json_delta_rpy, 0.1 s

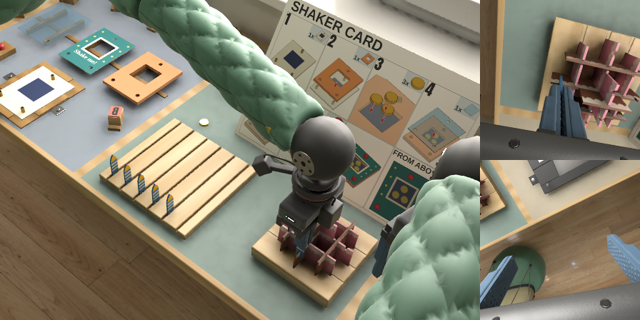R 633 -577 283, 0 0 -100, 0 -100 0, 110. L 693 -343 98, 0 0 -100, 98 22 0, 3. Camera 223 -719 903, 45 52 -73, 79 -61 5

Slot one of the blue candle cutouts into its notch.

{"left": {"position": {"x": 0.1, "y": 0.0, "z": 0.8}, "grip": 0.14}}
